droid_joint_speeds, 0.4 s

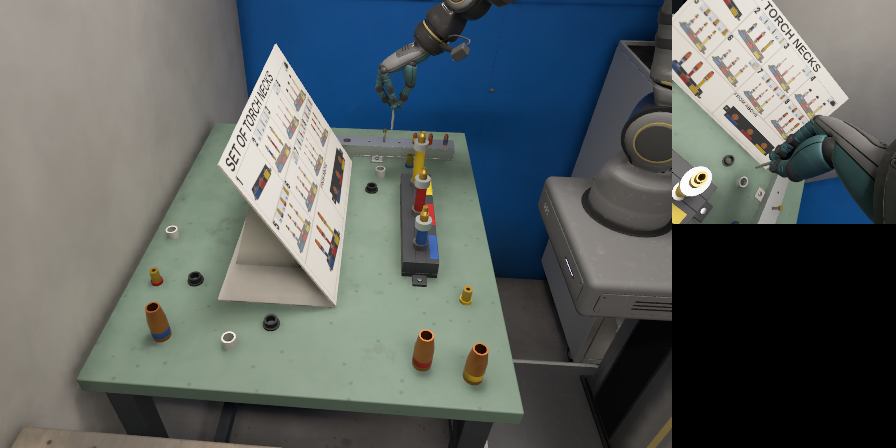R joints 31 4 4 114 30 32 -48, 471 -149 187, 1 -1 -100, 100 -2 1, 0, tips 12 32 105, 20 41 105, 5 47 106. Torso joints 568. Base. Camera 514 737 627, 6 -76 -64, -100 -7 0

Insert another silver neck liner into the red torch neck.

[-0.17, -0.58, 0.33, 0.41, -0.36, 0.01, 0.80, 1.00, 0.000, 0.000, 0.000, 0.000, 0.000, 0.000, 0.000, 0.000, 0.000, 0.000, 0.000, 0.000, 0.000]
